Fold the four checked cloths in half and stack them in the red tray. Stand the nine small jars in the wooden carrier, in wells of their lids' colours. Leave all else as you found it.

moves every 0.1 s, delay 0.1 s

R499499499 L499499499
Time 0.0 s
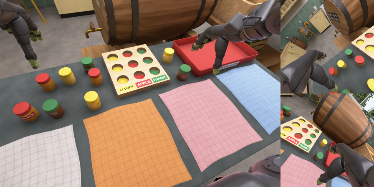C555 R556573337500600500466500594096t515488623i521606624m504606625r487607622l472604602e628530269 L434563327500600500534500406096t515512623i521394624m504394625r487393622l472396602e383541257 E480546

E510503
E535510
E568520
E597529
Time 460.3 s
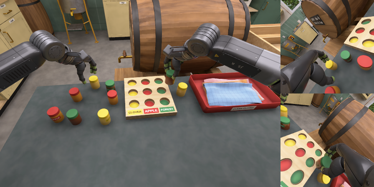C547 R532597374500600500469500595036t515521624i524572625m506573625r490543556l478542551e600559300 L442602372500600500471500404059t515490625i524417625m506416626r490460566l479461559e388564286 E497542

R481501526 L500502512
R484505523 L500502510
R488510517 L500502508
R492514511 L500501507
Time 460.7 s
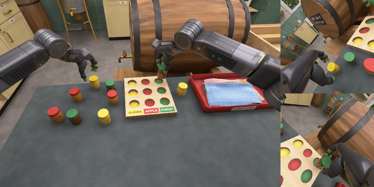C547 R525600384500600500469500595036t515521624i524572625m506573625r490543556l478542551e590559306 L442604377500600500471500404059t515490625i524417625m506416626r490460566l479461559e391564288 E497542

R496515505 L500501506
R499514502 L501501505
R500511500 L501501503
R501507499 L500500502
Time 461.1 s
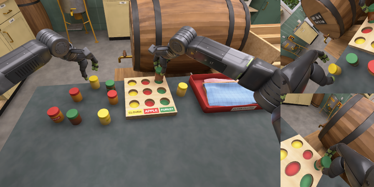C547 R524606386500600500469500595036t515521624i524572625m506573625r490543556l478542551e588562307 L442604380500600500471500404059t515490625i524417625m506416626r490460566l479461559e393565290 E497542

hold
R501500499
R500499499
hold
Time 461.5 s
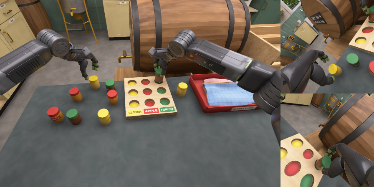C547 R524607386500600500469500595036t515521624i524572625m506573625r490543556l478542551e588563307 L441605380500600500471500404059t515490625i524417625m506416626r490460566l479461559e393565290 E497542

hold
R500499498 L502501501
R500500498 L502504502
R500501498 L502506502
R501501499 L501507500
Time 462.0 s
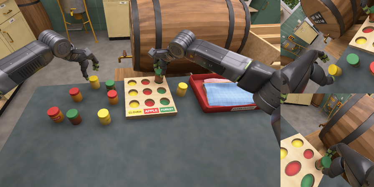C547 R524608386500600500469500595036t515521624i524572625m506573625r490543556l478542551e588563307 L442606381500600500471500404059t515490625i524417625m506416626r490460566l479461559e394565291 E497542

R500502499 L501509499
R500502499 L501510499e501502500
R500503498 L500509499
R501503498 L500508499
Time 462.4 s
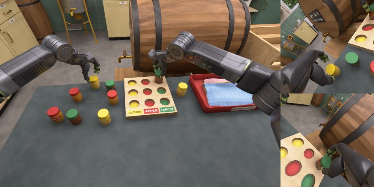C547 R524610386500600500469500595036t515521624i524572625m506573625r490543556l478542551e588564306 L442611381500600500471500404059t515490625i524417625m506416626r490460566l479461559e394567290 E497542

R501504499 L500508499
R500504499 L500507499
R500504499 L500505499
R500504499 L501504499
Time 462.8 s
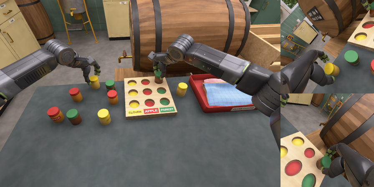C547 R524612386500600500469500595036t515521624i524572625m506573625r490543556l478542551e588564306 L442614381500600500471500404059t515490625i524417625m506416626r490460566l479461559e394568290 E497542

R500502499t500520495m501491498 L501502499
R500501499 L501501499
hold
hold
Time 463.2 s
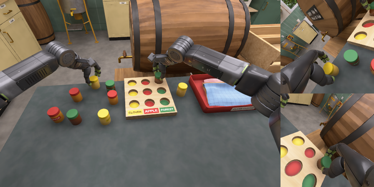C547 R524613386500600500469500595036t514521624i524572625m507574625r490543556l478542551e588565306 L442615381500600500471500404059t515490625i524417625m506416626r490460566l479461559e394569290 E497542

hold
hold
Rt503520495m499490497
hold
L501498499
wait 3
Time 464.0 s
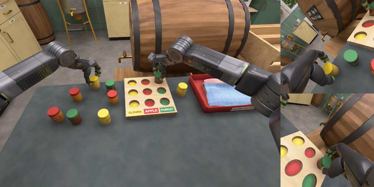C547 R524613386500600500469500595036t514521624i524572625m506573625r490543556l478542551e588565307 L442615381500600500471500404059t515490625i524417625m506416626r490460566l479461559e394569291 E497542

Rt501510498i499494499m500495499 Lt500493500i500506500m500506500
R501499499t499500500i500499500m500499500 Lt500487500i500511500m500511500
Rt500499500i500501500m500501500 Lt500487500i500512500m500512500
Rt500499500i500502500m500502500 Lt500498500i500501500m500501500
Rt500499500i500502500m500502500 Lt500493498i499502499m500503498r500500499l500500499
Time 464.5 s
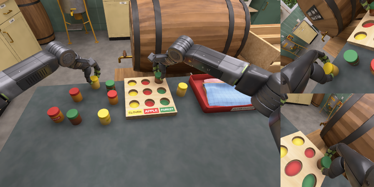C547 R524613386500600500469500595040t514519624i524573625m506575625r490543556l478542551e588565306 L442615381500600500471500404039t515480625i524427626m506425626r490460566l479461559e394569290 E497542

Rt500498500i500503500m500503500 Lt501484496i499506498m500507497r500500497l500500497
Rt501494500i500505500m500505500r500498503l500498503 Lt501479495i499510498m499510497l501500497
Rt501495500m500503500r500497504 Lt501482496r500500497
Rr500498506l501498506 Lt501480495i499511498m500512497r500500497l501499498
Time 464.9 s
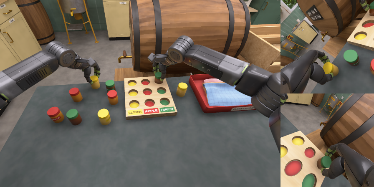C547 R524613386500600500469500595048t514515624i524578625m506579625r490542558l478541552e588565306 L442615381500600500471500404037t515478624i524427625m506425625r490460563l479461557e394569290 E497542

Rl500500504 Ll500500498
Rl500500502 Li499510498r500500497l500500498
Rr500500502l500500502 Lr500500497l500500498
Rr500500502
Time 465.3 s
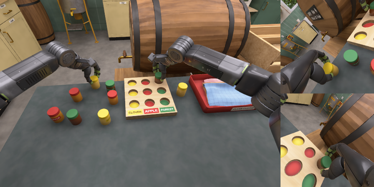C547 R524613386500600500469500595051t515514624i524579625m506580625r490541562l478540557e588565306 L442615381500600500471500404037t515478624i524428625m507426625r491460560l479461554e394569290 E497542

R500497499r500500502 L501496499
R500495499r500500502l501500501 L501491499r499499498l500499498
R501491498r500500502 L501484499
R501487498l500500501 L500478499
